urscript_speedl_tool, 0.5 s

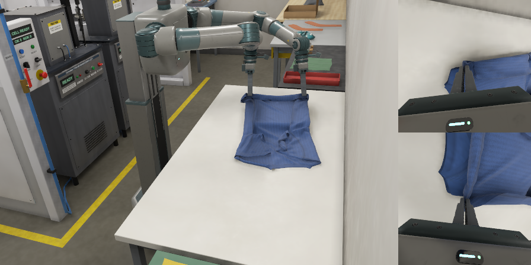R 222 790 1823, -4 97 -23, -15 -23 -96, 4. L 503 790 1777, 7 97 -25, -15 -23 -96, 5. Base. Camera 1687, -4 49 87, 100 7 0

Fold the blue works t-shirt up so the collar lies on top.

speedl(in_tool([0.000, -0.018, 0.019, -0.01, 0.00, 0.00]), a=5) # right
rq_move(255) # right
speedl(in_tool([-0.002, -0.020, 0.018, -0.01, 0.00, 0.00]), a=5) # left
rq_move(249) # left
set_base([0.000, 0.000, -0.002])
